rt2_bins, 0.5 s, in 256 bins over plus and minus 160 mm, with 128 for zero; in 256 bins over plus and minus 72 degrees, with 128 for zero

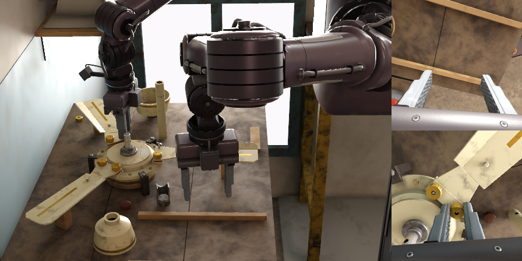R 561 -165 78, 0 0 -100, -20 -98 0, 18. L 346 169 143, 0 -1 -100, -98 -18 0, 67. Base. Camera 290 1168 861, 6 -86 -50, -100 -6 -3

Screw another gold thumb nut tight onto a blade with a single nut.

0 128 128 128 128 128 29 233 128 128 128 128 128 128 99 128 128 128
